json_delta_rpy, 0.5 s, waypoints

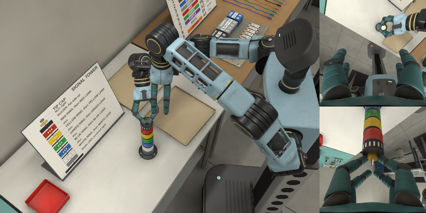R 530 41 266, -16 65 -75, -97 -23 0, 19, tips 18 -17 131, 19 18 131, -19 9 128, -19 -10 128. L 469 100 516, 0 0 -100, 0 -100 0, 112, tips 19 66 131, 19 -66 131, -19 -66 131, -19 66 131. Base. Camera 421 740 1331, 5 -58 -81, -100 -9 0

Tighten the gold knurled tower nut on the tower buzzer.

{"right": {"position": {"x": 5.8, "y": -1.2, "z": -0.7}, "rotation": {"roll": 0.1, "pitch": 0.1, "yaw": -34.3}, "grip": 0.04, "thumb": {"thumb_x": 0.4, "thumb_y": 13.0, "thumb_z": -4.6}, "index": {"index_x": 0.0, "index_y": -17.4, "index_z": -6.2}, "middle": {"middle_x": 0.0, "middle_y": -8.8, "middle_z": -3.9}, "ring": {"ring_x": 0.0, "ring_y": 9.4, "ring_z": -2.9}}, "left": {"position": {"x": 0.2, "y": 0.2, "z": 0.0}}}
